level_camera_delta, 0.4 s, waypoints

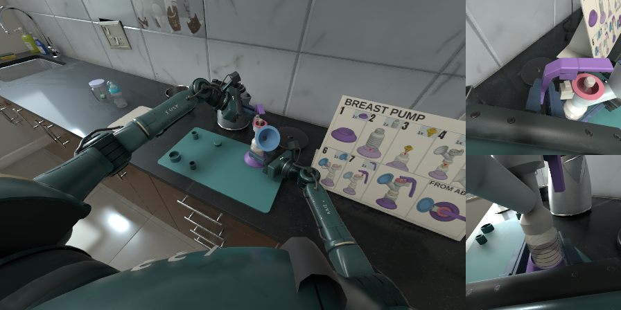R 92 473 481, -67 13 73, 74 1 67, 47. L 79 353 549, 86 48 18, 5 28 -96, 9. Base. Head 19 46. Camera 528, 0 72 70, 100 0 0

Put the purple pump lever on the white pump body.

R500500500500500500491 L498501499500496500491 B500500500
